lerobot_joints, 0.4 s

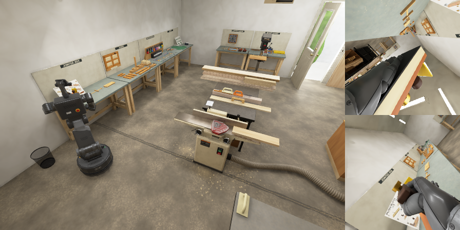R joints 34 4 -64 109 119 84 -24, 494 32 1163, 88 44 16, 44 -90 7, 0, tips 17 48 116, 21 53 124, 5 36 119, -11 41 119, -27 56 108. L joints 58 17 -86 60 -138 -49 25, 582 -48 1098, 19 -43 88, -36 81 47, 29, tips 55 -104 74, 27 -144 96, 4 -153 102, -18 -145 98, -40 -122 85. Torso joints 375. Base. Camera -2109 -222 2289, 69 -42 -59, -53 -85 -1
{"right_j1.pos": 34.4, "right_j2.pos": 4.1, "right_j3.pos": -63.8, "right_j4.pos": 108.8, "right_j5.pos": 118.7, "right_j6.pos": 83.9, "right_j7.pos": -23.9, "right_grip.pos": 0, "right_thumb_x.pos": 16.7, "right_thumb_y.pos": 48.2, "right_thumb_z.pos": 116.4, "right_index_x.pos": 21.2, "right_index_y.pos": 53.0, "right_index_z.pos": 124.1, "right_middle_x.pos": 5.1, "right_middle_y.pos": 36.2, "right_middle_z.pos": 119.4, "right_ring_x.pos": -10.6, "right_ring_y.pos": 41.5, "right_ring_z.pos": 118.9, "right_little_x.pos": -27.4, "right_little_y.pos": 56.4, "right_little_z.pos": 108.4, "left_j1.pos": 58.1, "left_j2.pos": 17.4, "left_j3.pos": -86.4, "left_j4.pos": 60.0, "left_j5.pos": -138.3, "left_j6.pos": -49.3, "left_j7.pos": 24.9, "left_grip.pos": 30, "left_thumb_x.pos": 54.9, "left_thumb_y.pos": -104.3, "left_thumb_z.pos": 74.3, "left_index_x.pos": 26.5, "left_index_y.pos": -143.9, "left_index_z.pos": 96.2, "left_middle_x.pos": 4.1, "left_middle_y.pos": -153.1, "left_middle_z.pos": 101.6, "left_ring_x.pos": -17.8, "left_ring_y.pos": -145.1, "left_ring_z.pos": 97.7, "left_little_x.pos": -39.6, "left_little_y.pos": -122.5, "left_little_z.pos": 85.3, "t1.pos": 375.2, "forward.pos": 0.0, "left.pos": 0.0, "turn_left.pos": 0.0}

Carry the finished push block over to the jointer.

{"right_j1.pos": 34.4, "right_j2.pos": 4.2, "right_j3.pos": -63.6, "right_j4.pos": 109.0, "right_j5.pos": 119.4, "right_j6.pos": 83.8, "right_j7.pos": -24.6, "right_grip.pos": 0, "right_thumb_x.pos": 22.4, "right_thumb_y.pos": 78.6, "right_thumb_z.pos": 97.0, "right_index_x.pos": 18.5, "right_index_y.pos": 24.8, "right_index_z.pos": 108.8, "right_middle_x.pos": 6.1, "right_middle_y.pos": 31.2, "right_middle_z.pos": 115.4, "right_ring_x.pos": -10.5, "right_ring_y.pos": 40.6, "right_ring_z.pos": 118.6, "right_little_x.pos": -27.3, "right_little_y.pos": 55.7, "right_little_z.pos": 108.2, "left_j1.pos": 58.3, "left_j2.pos": 17.9, "left_j3.pos": -86.3, "left_j4.pos": 61.1, "left_j5.pos": -138.2, "left_j6.pos": -48.4, "left_j7.pos": 24.5, "left_grip.pos": 31, "left_thumb_x.pos": 55.0, "left_thumb_y.pos": -103.5, "left_thumb_z.pos": 75.3, "left_index_x.pos": 26.4, "left_index_y.pos": -143.6, "left_index_z.pos": 96.5, "left_middle_x.pos": 4.1, "left_middle_y.pos": -153.1, "left_middle_z.pos": 101.5, "left_ring_x.pos": -17.7, "left_ring_y.pos": -145.2, "left_ring_z.pos": 97.8, "left_little_x.pos": -39.5, "left_little_y.pos": -122.0, "left_little_z.pos": 85.5, "t1.pos": 375.5, "forward.pos": -3.3, "left.pos": -17.4, "turn_left.pos": -0.9}
